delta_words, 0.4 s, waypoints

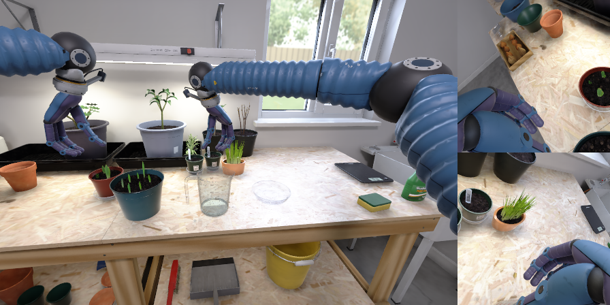R -57 227 663, -23 96 -15, 78 27 56, 50, tips 15 9 144, 23 73 142, 6 74 142, -11 75 137. L -390 185 519, 30 95 13, 93 -32 18, 50, tips 15 -9 144, 23 -74 142, 6 -74 142, -10 -74 137. Camera 443, 1 36 93, 100 -2 0

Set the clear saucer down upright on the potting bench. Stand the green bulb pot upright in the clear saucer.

R left 147 down 25 near 33 tipnear 4 cw 1 tipleft 5 open 1i500499500m500500500r500500500 L right 12 down 73 near 1 tipnear 2 ccw 21 tipright 5t500501500i500500500m500500500r500500500
